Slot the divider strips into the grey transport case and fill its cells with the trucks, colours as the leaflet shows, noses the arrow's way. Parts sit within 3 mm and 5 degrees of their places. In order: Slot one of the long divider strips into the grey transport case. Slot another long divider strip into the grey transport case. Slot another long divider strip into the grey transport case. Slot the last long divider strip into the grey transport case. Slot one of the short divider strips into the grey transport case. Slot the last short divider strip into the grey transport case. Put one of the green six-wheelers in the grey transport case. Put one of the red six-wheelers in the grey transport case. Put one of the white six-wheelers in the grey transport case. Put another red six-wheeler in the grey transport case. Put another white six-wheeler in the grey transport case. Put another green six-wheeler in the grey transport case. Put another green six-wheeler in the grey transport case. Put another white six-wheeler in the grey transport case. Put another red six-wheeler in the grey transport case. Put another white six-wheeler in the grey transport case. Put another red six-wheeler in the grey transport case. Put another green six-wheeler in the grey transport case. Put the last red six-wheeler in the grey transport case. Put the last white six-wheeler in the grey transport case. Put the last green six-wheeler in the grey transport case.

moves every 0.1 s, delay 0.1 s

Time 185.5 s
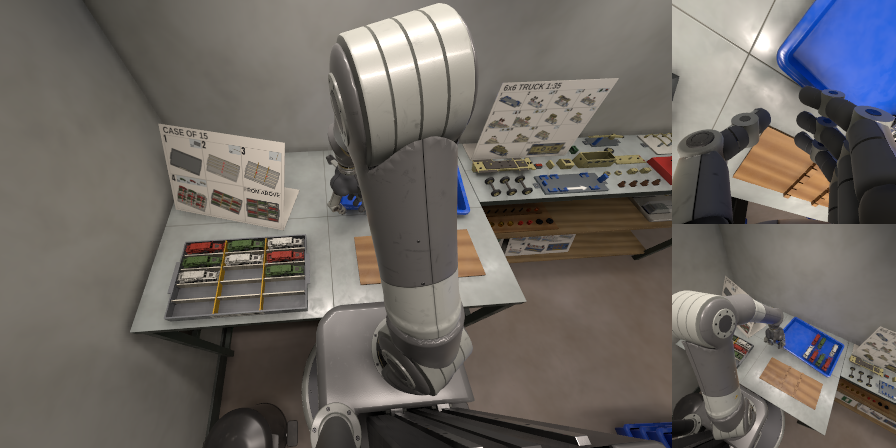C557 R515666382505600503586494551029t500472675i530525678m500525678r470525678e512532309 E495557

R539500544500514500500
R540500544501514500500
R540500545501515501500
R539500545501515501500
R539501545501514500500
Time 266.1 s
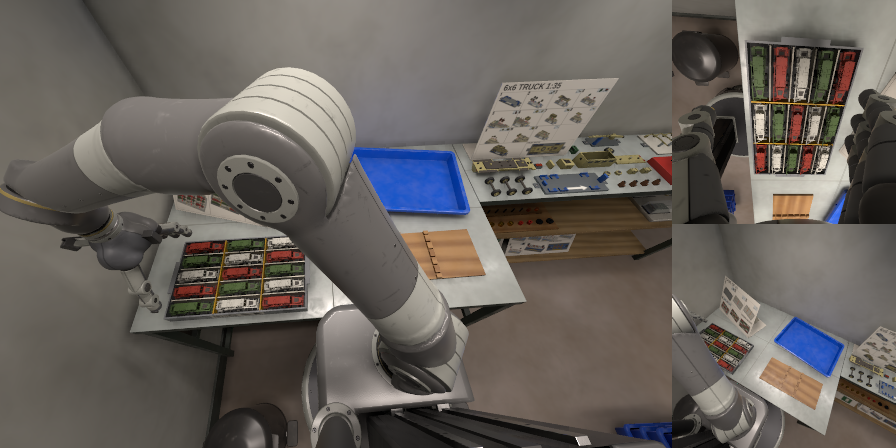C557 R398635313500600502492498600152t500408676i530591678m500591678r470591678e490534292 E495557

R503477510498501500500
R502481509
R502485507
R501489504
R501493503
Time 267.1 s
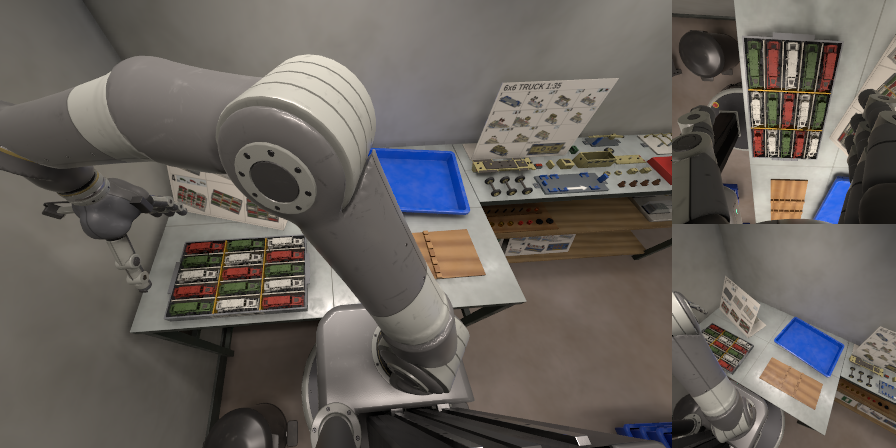C557 R399623318500600500493500600152t500407676i530591678m500590678r470591678e493533293 E495557

hold
hold
hold
hold
hold
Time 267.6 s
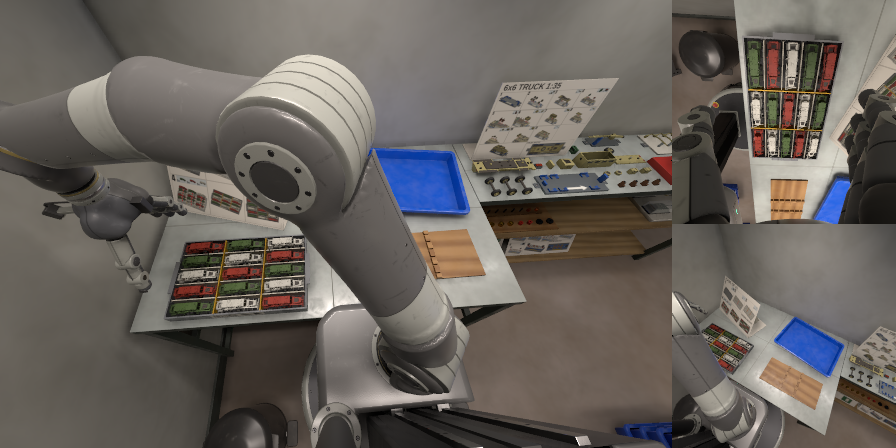C557 R399623318500600500493500600152t500407676i530591678m500590678r470591678e493533292 E495557

done
